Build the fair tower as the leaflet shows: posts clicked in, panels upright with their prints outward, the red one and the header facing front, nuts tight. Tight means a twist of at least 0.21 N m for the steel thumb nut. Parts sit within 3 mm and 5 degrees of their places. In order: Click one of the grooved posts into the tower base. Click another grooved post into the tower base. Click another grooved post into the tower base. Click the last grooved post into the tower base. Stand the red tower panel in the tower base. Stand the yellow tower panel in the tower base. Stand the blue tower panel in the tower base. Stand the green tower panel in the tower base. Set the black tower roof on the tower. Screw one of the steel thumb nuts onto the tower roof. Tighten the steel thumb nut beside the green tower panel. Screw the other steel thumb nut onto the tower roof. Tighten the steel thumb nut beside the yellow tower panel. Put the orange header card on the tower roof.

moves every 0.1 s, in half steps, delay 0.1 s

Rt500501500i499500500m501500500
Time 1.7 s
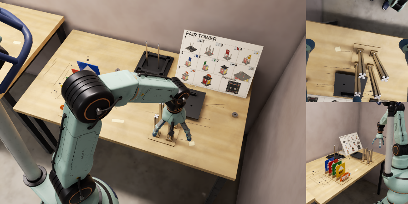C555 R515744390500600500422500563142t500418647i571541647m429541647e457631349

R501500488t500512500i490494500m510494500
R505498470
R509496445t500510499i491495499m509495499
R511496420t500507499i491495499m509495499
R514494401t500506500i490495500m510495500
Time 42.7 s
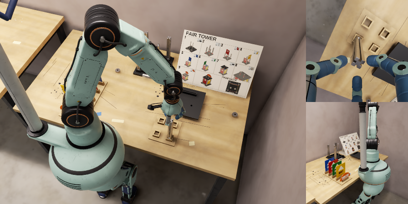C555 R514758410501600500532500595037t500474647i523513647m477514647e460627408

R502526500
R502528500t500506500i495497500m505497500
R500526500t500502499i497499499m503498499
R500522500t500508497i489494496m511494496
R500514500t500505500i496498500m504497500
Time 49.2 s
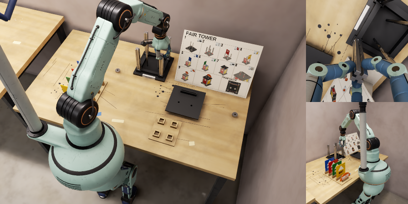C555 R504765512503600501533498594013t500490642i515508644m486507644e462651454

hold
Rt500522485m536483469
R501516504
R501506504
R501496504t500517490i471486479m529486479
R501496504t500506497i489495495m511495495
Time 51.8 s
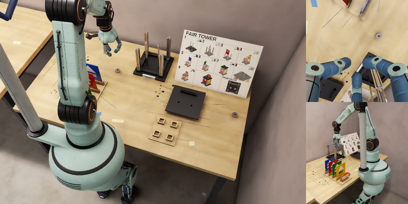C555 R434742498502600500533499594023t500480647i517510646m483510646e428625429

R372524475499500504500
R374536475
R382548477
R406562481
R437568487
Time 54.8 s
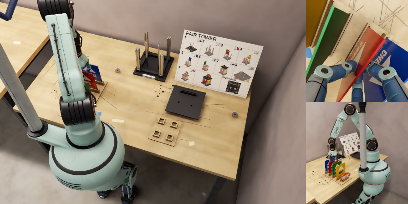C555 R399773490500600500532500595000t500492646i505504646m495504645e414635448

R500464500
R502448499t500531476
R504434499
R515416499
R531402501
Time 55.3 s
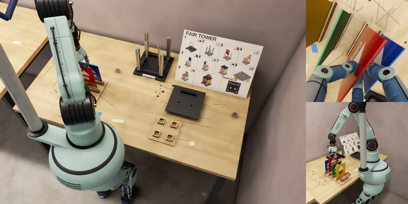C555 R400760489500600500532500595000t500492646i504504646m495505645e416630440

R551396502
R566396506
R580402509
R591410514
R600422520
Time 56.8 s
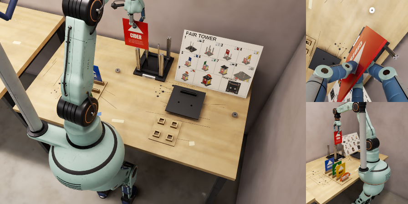C555 R479713516498600496532504595000t500492646i504504646m495505645e444633441

R566552524
R534550511
R514540503
R502522500
R500506500500500498500
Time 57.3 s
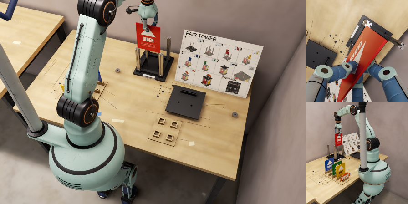C555 R488724519498600497532504595000t500492646i504504646m495505645e449639447

R500500500
hold
hold
R500504500504500499500
R500510498509500498500
R501510496
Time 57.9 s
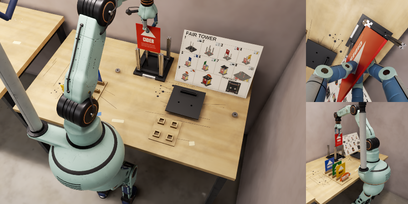C555 R488724519500600499532501595000t500492646i504504646m495505645e449637445

R500506498
R500508502
R500510502
R500512500
R500512500
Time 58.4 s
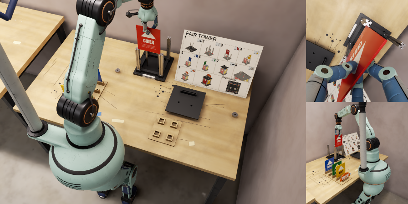C555 R488727519500600501532499595000t500492646i504504646m495505645e449638446

hold
R500502500
hold
hold
R500520498
R500544498
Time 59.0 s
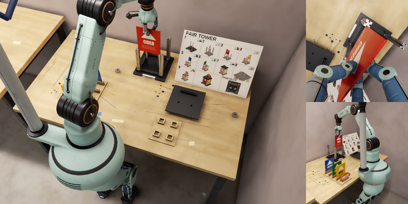C555 R488728519500600501532499595000t500492646i504504646m495505645e449638446

R500568500502502500500
R500586500
R500598500500500500500
R500600500
R500594500
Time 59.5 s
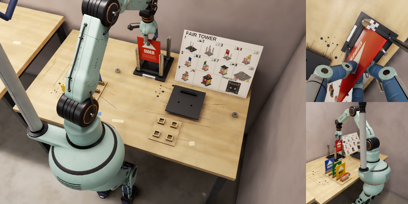C555 R488751519500600501533499595000t500492646i505504646m495505645e453645453

R500582500
R500560500
R500536500
R498518500
hold
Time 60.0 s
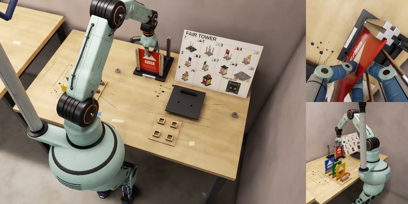C555 R488767519500600501533499595000t500492646i505504646m495505645e456651458

hold
R500500500
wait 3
Rt500520487i476485479m523485480
Rt500504498i495497497m505497497
Rt500498500i502501500m498501500
Rt500497500i504502500m496502500
Rt500495500i507503500m495502500
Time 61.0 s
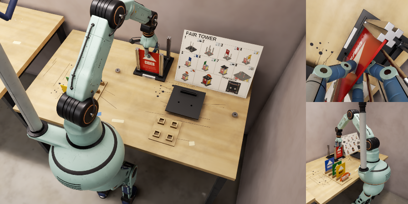C555 R488767519500600501533499595003t500490646i506506646m493506645e456651458

Rt500494500i507502500m494501501
Rm495501501
Rt500498500
R500494500t500498501i503501501m496502501
R500482500m498501501
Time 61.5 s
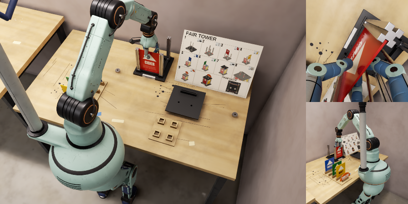C555 R488768519500600501533499595016t500484646i514508646m487508646e456651458

R500466500t500499500
R500450500m499500500
R500448498
R500456500
R500472500
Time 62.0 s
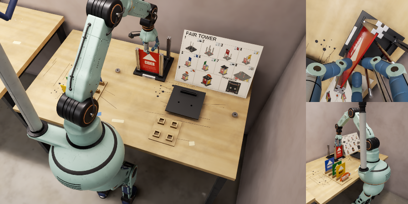C555 R488756519500600501533499595019t500482646i515509647m485509646e453646454

R500488500
hold
hold
hold
B500496500
B502489500
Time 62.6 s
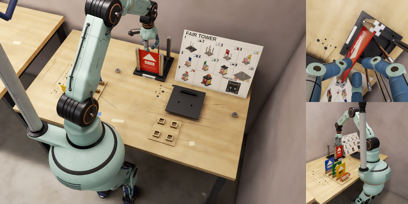C555 R488754519500600501533499595019t500482646i515509647m484509646e454645453

B503481500
B503475500
B504472500
B504473500
B503478501
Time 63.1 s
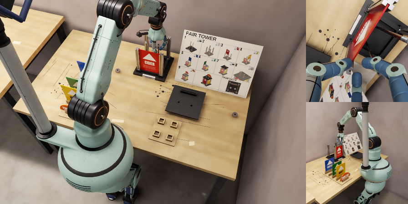C555 R500754516500600501533499595019t500482646i515509647m484509646e463645451

B502486501
B501495500
hold
R496498501
hold
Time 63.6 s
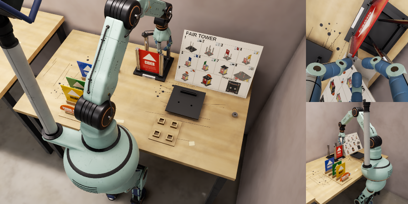C555 R505754516500600501532499595019t500482646i515509647m484509646e470645450

hold
hold
hold
R498480500
R495460497
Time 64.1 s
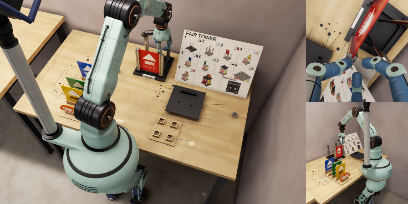C555 R505752516500600501532499595019t500482646i515509647m484509646e469644449

R475442486
R448434475t500498500i502501500m498501500
R419440461
R395454449
R384470445
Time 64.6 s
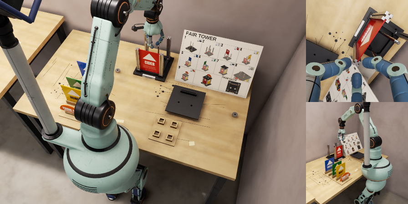C555 R491738509500600502532498595023t500481646i517510647m483509646e462635440

R382482444
R381492446
R380500446
R378504445
R378508445
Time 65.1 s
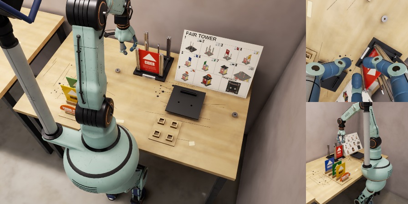C555 R459735494501600502532498595024t500480646i517510647m483510646e448624423

R378512445497500503500
R378516445
R380520446
R378524445
R378528445
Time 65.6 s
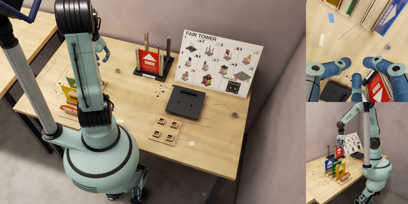C555 R426739479501600501532499595024t500480646i517510647m483510646e441621413

R381534446
R383544447
R396548454497500503500
R435534472
R474514489
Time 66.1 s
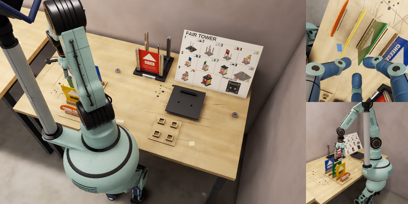C555 R396749465501600500532499595024t500480646i517510647m483510646e433622417

hold
hold
hold
hold
hold
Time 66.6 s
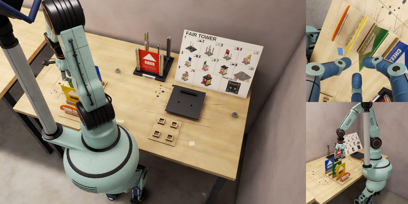C555 R395750465500600500532500595024t500480646i517510647m483510646e431623418

R497514497
R491530496
R485548494
R483556492
R485552492
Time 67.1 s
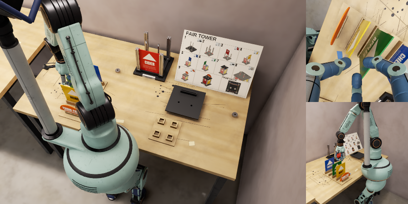C555 R392757464500600500532500595024t500480646i517510647m483510646e427625423

R489542493
R493540494
R497540497
R499532498
R500520498t500504500i495497500m504498500
